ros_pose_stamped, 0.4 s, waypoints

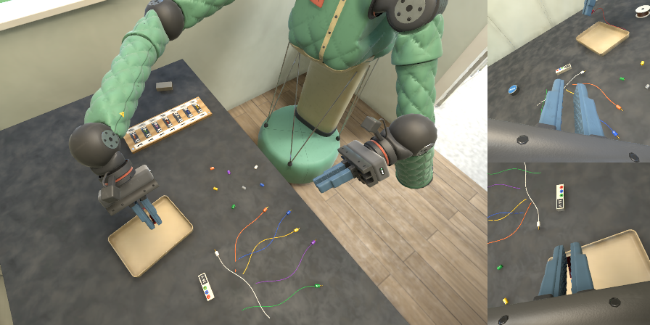R 1000 180 148, 3 64 -77, 99 -13 -7, 7. L 691 397 233, 87 -33 -38, -50 -66 -56, 14. Camera 998 452 742, -37 -35 -86, -72 70 3
right_pose: {position: {x: 0.9997, y: 0.1799, z: 0.1482}, orientation: {x: -0.716, y: -0.610, z: -0.232, w: 0.247}}
right_gripper: {position: 0.0071}
left_pose: {position: {x: 0.6907, y: 0.3975, z: 0.2330}, orientation: {x: -0.725, y: 0.404, z: -0.552, w: 0.082}}
left_gripper: {position: 0.0138}

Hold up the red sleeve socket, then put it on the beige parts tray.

right_pose: {position: {x: 1.0232, y: 0.1734, z: 0.0737}, orientation: {x: -0.709, y: -0.620, z: -0.254, w: 0.222}}
right_gripper: {position: 0.0002}
left_pose: {position: {x: 0.7105, y: 0.4147, z: 0.2257}, orientation: {x: -0.779, y: 0.333, z: -0.527, w: 0.069}}
